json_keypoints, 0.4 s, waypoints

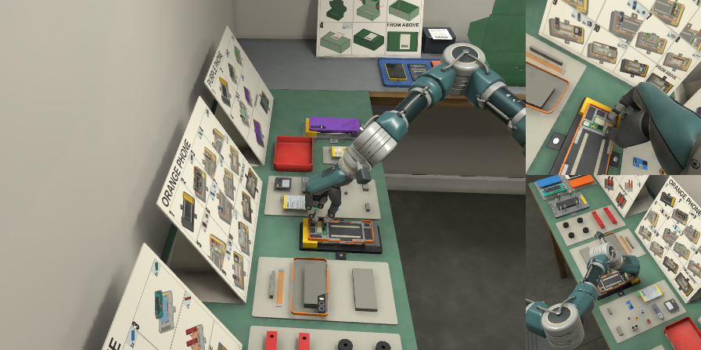R 557 -63 53, -3 10 -99, 99 13 -2, 3, tips 15 33 124, 16 60 126, 7 43 74, -10 40 66, -22 39 59. Base. Camera 379 825 833, 27 -76 -59, -94 -33 -2
{"arm": {"points": [560.3, -75.3, 172.1, 545.1, -64.9, 52.9, 568.2, -61.8, 52.5], "thumb": [15.2, 33.3, 124.5], "index": [15.7, 60.2, 125.6], "middle": [6.5, 43.1, 74.2], "ring": [-10.1, 40.0, 66.2], "little": [-21.5, 38.8, 59.3]}, "base": [0.0, 0.0, 0.000]}

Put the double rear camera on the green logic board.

{"arm": {"points": [547.4, -223.9, 173.2, 529.5, -223.8, 53.4, 562.1, -216.6, 53.1], "thumb": [15.2, 27.4, 124.5], "index": [14.7, 67.2, 125.6], "middle": [6.5, 43.5, 73.8], "ring": [-10.2, 40.0, 65.7], "little": [-21.0, 39.0, 59.1]}, "base": [0.1, 0.1, 0.000]}
